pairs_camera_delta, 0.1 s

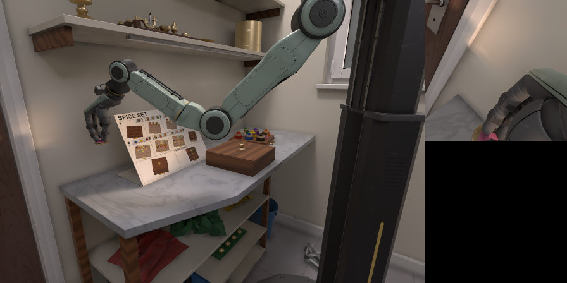R -409 -17 831, -1 96 27, -91 -12 40, 6, tips 20 41 148, 31 65 150, 8 68 150, -14 48 75. Base. Camera 402, 0 -96 -27

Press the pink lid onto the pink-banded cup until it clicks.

position x=+51 y=-3 z=-14 rotation rx=-0.1 ry=-2.4 rz=-1.8 grip=-6 thumb thumb_x=+1 thumb_y=+10 thumb_z=-3 index index_x=-1 index_y=-6 index_z=-2 middle middle_x=-1 middle_y=-6 middle_z=-2 ring ring_x=+0 ring_y=+0 ring_z=-3
